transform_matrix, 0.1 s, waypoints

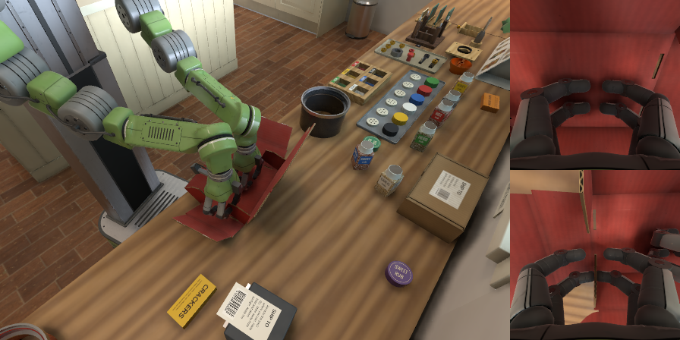R 543 -111 46, 1 -1 -100, 2 100 -1, 23, tips 18 -19 131, 18 19 131, -18 7 130, -18 -7 130. L 534 33 -5, 2 0 -100, 3 100 0, 14, tips 18 16 126, 18 -14 126, -18 -14 126, -18 14 126. Base. Camera 813 -455 727, -29 57 -77, 89 46 0
right matrix: -1.000 0.021 0.012 0.543 0.021 1.000 -0.007 -0.111 -0.012 -0.007 -1.000 0.046; gripper: 0.023; thumb: 0.018 -0.019 0.131; index: 0.018 0.019 0.131; middle: -0.018 0.007 0.130; ring: -0.018 -0.007 0.130
left matrix: -0.999 0.033 0.019 0.534 0.033 0.999 0.002 0.033 -0.019 0.003 -1.000 -0.005; gripper: 0.014; thumb: 0.018 0.016 0.126; index: 0.018 -0.014 0.126; middle: -0.018 -0.014 0.126; ring: -0.018 0.014 0.126
base: 0.000 0.000 0.000

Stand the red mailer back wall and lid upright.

right matrix: -1.000 0.018 -0.004 0.532 0.017 1.000 0.003 -0.111 0.004 0.003 -1.000 0.027; thumb: 0.018 -0.020 0.131; index: 0.018 0.021 0.130; middle: -0.018 -0.003 0.125; ring: -0.018 0.004 0.124
left matrix: -1.000 0.029 0.002 0.528 0.029 1.000 -0.002 0.035 -0.002 -0.002 -1.000 -0.026; gripper: 0.020; thumb: 0.018 0.019 0.131; index: 0.018 -0.017 0.130; middle: -0.018 -0.017 0.130; ring: -0.018 0.018 0.130
base: 0.000 -0.001 0.000
